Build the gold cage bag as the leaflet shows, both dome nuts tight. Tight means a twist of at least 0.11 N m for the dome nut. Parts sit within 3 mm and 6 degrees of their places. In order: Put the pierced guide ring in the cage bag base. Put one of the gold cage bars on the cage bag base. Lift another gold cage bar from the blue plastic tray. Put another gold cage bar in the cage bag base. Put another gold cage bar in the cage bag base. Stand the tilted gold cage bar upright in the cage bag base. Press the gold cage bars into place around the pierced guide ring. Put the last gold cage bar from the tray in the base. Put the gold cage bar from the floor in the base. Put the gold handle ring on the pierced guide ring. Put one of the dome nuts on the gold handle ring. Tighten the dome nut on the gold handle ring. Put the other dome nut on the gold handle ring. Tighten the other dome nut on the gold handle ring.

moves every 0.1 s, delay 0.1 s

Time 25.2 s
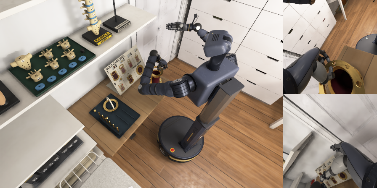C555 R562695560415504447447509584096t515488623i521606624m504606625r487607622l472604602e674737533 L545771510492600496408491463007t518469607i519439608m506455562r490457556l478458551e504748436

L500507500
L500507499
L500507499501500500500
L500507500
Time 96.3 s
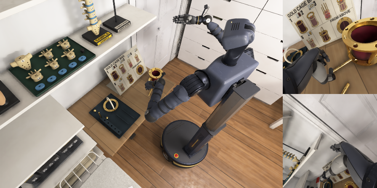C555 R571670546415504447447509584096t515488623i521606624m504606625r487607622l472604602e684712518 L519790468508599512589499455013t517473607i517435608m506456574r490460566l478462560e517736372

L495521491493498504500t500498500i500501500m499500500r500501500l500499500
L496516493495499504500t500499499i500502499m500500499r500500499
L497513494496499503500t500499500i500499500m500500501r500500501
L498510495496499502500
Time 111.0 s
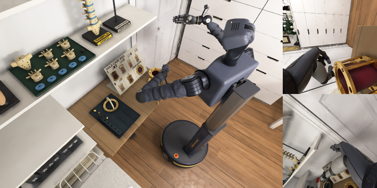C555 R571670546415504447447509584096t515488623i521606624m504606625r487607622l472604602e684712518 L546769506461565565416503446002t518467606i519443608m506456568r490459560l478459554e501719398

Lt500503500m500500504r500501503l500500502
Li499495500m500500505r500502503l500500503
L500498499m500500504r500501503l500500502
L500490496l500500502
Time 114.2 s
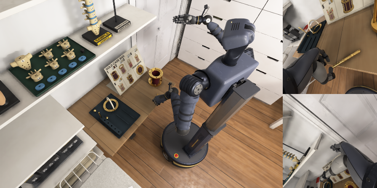C555 R571670546415504447447508584096t515488623i521606624m504606625r487607622l472604602e684712518 L537801437500600500600500500010t518470606i518435608m506456574r490460566l479460559e569750355

hold
L499507500500501500500
L499514500
L499517500
L500516501
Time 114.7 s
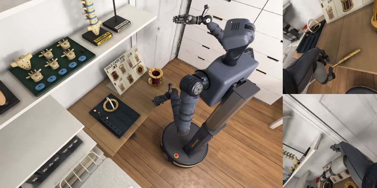C555 R571670546415504447447509584096t515488623i521606624m504606625r487607622l472604602e684712518 L537804437500600500600500499010t518470606i518435608m506456574r490460566l479460559e569750355

L500512501
L500508500
L500504500
hold
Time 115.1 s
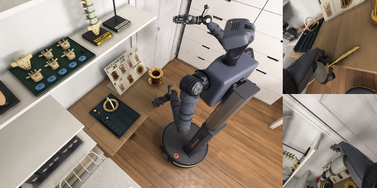C555 R571670546415504447447509584096t515488623i521606624m504606625r487607622l472604602e684712518 L537809437500600500600500499010t518470606i518435608m506456574r490460566l479460559e569750356

L500500500500501500500
hold
Lt500496500i500504500
Lt499495500
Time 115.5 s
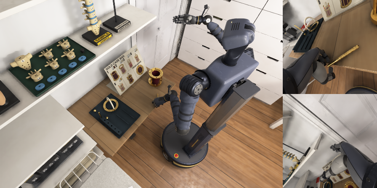C555 R571670546415504447447509584096t515488623i521606624m504606625r487607622l472604602e684712518 L537809437500600500600500499010t518470606i518435607m506456574r490460566l479460559e569750356

Li500505500
Lt500498500i501505500
Lt500499500
Lt500499500i500505500
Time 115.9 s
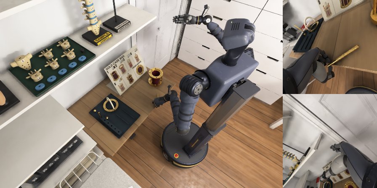C555 R571670546415504447447509584096t515488623i521606624m504606625r487607622l472604602e684712518 L537809437500600500600500499003t517466606i518440608m506456574r490460566l479460559e569750356

Lt500498500i500505500
Lt500501500i499500500
Lt501499498i501501498m500500499r500499499
Lt501497497i501502498m500500497r500500497l500500497
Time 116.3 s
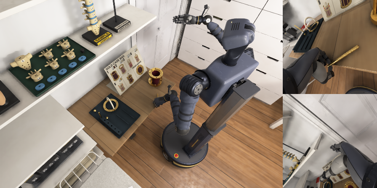C555 R571670546415504447447509584096t515488623i521606624m504606625r487607622l472604602e684712518 L537809437500600500600500499000t517466607i518444608m507456574r490460566l479460559e569750356

Lt501496498i501504499
Lm500500497r500500497l501500497
Lt500497499m500500497r500500497l501499498
Lt500496499m500500497r500500497l501499498
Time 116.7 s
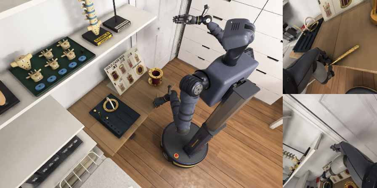C555 R571670546415504447447509584096t515488623i521606624m504606625r487607622l472604602e684712518 L537809437500600500600500499000t518465606i519444608m507456571r490460563l479460556e569750356

Li500504498m500500497r500500497l500500498
Lm500500497r500499497l500500498
hold
Lm500499498l500499499
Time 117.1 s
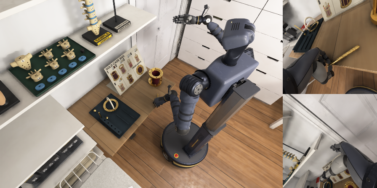C555 R571670546415504447447509584096t515488623i521606624m504606625r487607622l472604602e684712518 L537809437500600500600500499000t518464606i519445608m507456567r490460560l479460554e569750356

hold
Lm500499498r500499499l500499499
hold
L500497499
L500493499
L500491500
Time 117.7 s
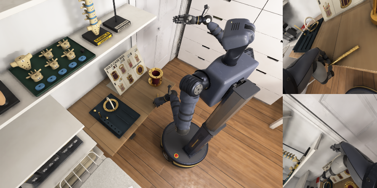C555 R571670546415504447447509584096t515488623i521606624m504606625r487607622l472604602e684712518 L537809437500600500600500498000t518464606i519445608m507455564r490459558l478458552e569750356

L500490500
L500489500
L500486500
L500480499e497499499
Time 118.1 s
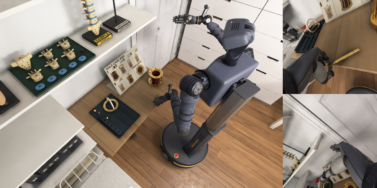C555 R571670546415504447447509584096t515488623i521606624m504606625r487607622l472604602e684712518 L537805437500600500600500498000t518464606i519445608m507455564r490459558l478458552e569750355

L500474500e497500499
L500471500e498500501
L500470500e499501502
L500470500e499501503
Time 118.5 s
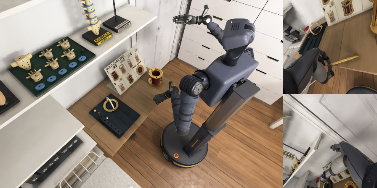C555 R571670546415504447447509584096t515488623i521606624m504606625r487607622l472604602e684712518 L537794437500600500600500499000t518464606i519445608m507455564r490459558l478458552e569750355

L500470501e499502505
L500470501e498503507
L500471500e498504508
L500474499e498504508
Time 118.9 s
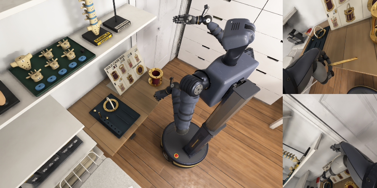C555 R571670546415504447447508584096t515488623i521606624m504606625r487607622l472604602e684712518 L537781437500600500600500499000t518464606i519444608m507455564r490459558l478458552e568750357

L500478500e498503508
L500486500
hold
hold
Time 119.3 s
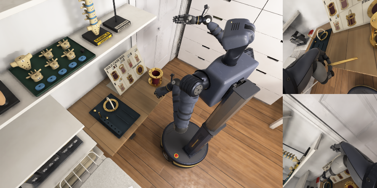C555 R571670546415504447447509584096t515488623i521606624m504606625r487607622l472604602e684712518 L537772437500600500600500498000t518464606i519444608m507455564r490459558l478458552e567752360

hold
L497495505499504501500
L493489511497509502500e494504513
L489484516495514504500e494505519
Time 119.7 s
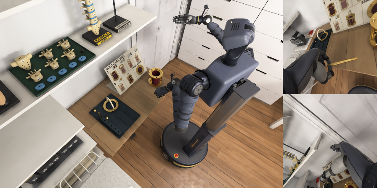C555 R571670546415504447447508584096t515488623i521606624m504606625r487607622l472604602e684712518 L536771437500600499600500497000t518464606i519444608m507455564r490459558l478458552e566752361

L488482519494517504500e487505522
L487480520494518504500e488505524
L487480520494518504500e488504524
L487480519494518504500e481502523
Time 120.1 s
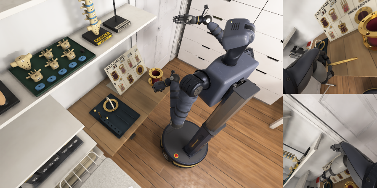C555 R571670546415504447447509584096t515488623i521606624m504606625r487607622l472604602e684712518 L531764444493599491596504473000t518464606i519444608m507455564r490459558l478458552e562754370

L487480519494518505500e482501523
L487480519494518505500e488501524
L487480520494518504500e485498524
L488481519494518504500e477496522
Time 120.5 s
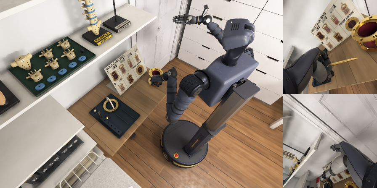C555 R571670546415504447447509584096t515488623i521606624m504606625r487607622l472604602e684712518 L525755452484598485585506448000t518464606i519444608m507455564r490459558l478458552e555755380

L490482519494518504500e475494520
L493485519494518504500t500497499i501505497r500499499
L496486518494518504500
L499489516496518505500
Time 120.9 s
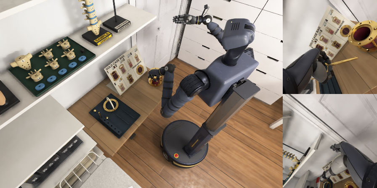C555 R571670546415504447447509584096t515488623i521606624m504606625r487607622l472604602e684712518 L520748460474595481568504427000t518464606i519445608m507455564r490458557l478458552e545752389

L501491514499518507500
L503494512500518507500
L504495511501518507500
L504496511502518508500
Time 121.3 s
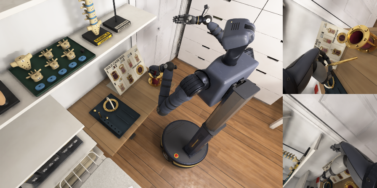C555 R571670546415504447447509584096t515488623i521606624m504606625r487607622l472604602e684712518 L519744467461591486546506411000t518465606i519445608m507455564r490458557l478458552e539750391

L505497510502518508500
L505497510502518508500
L506497510502518507500
L507498510502518507500
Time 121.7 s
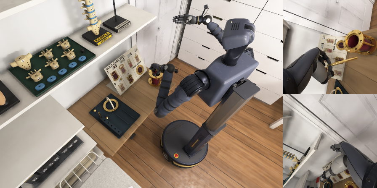C555 R571670546415504447447509584096t515488623i521606624m504606625r487607622l472604602e684712518 L521742472448585499520512403000t517465606i519445608m507455564r490458557l478458552e533748386

L507499510502518508500
L507499510502518508500
L508499510502518507500
L508500510502518507500
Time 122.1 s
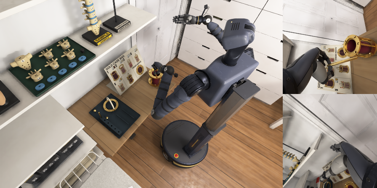C555 R571670546415504447447509584096t515488623i521606624m504606625r487607622l472604602e684712518 L523741477440578516492514401000t517465606i519445608m507455564r490458557l478458552e528744380

L507500511502518508500
L507500510502518508500
L507499510502518507500
L507500510502518507500
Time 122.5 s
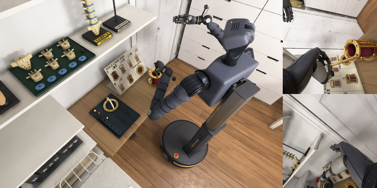C555 R571670546415504447447509584096t515488623i521606624m504606625r487607622l472604602e684712518 L526741483438571534465513407000t517465606i519445608m507455564r490458557l478458552e521740376

L507499510502518508500
L507499510502518508500
L506500510501517507500
L505500509501515506500
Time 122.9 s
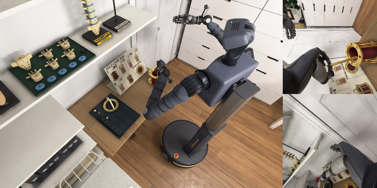C555 R571670546415504447447509584096t515488623i521606624m504606625r487607622l472604602e684712518 L530740488441562551440510420000t517465606i519445608m507455564r490458557l478458552e514733374

L504501507501512505500
L503504504501507503500
L501507501
L500508500500501500500
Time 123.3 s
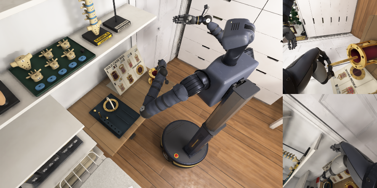C555 R571670546415504447447509584096t515488623i521606624m504606625r487607622l472604602e684712518 L531741492446558562427505432000t517465606i519445608m507455564r490458557l478458552e509728375

L500507500
L500505500
hold
hold
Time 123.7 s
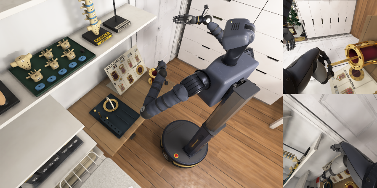C555 R571670546415504447447509584096t515488623i521606624m504606625r487607622l472604602e684712518 L531743492447558562426505432000t517465606i519445608m507455564r490458557l478458552e509729374

hold
L501500499501500502500
L501501498503500504500
L501503498503500504500
L501504498
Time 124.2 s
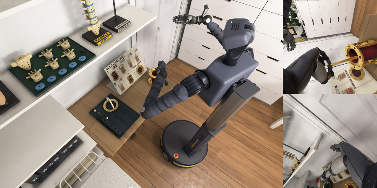C555 R571670546415504447447509584096t515488623i521606624m504606625r487607622l472604602e684712518 L532744491445555563426504433000t517465606i519445608m507455564r490458557l478458552e510729373

L500502499500500501500
L500501500
hold
hold
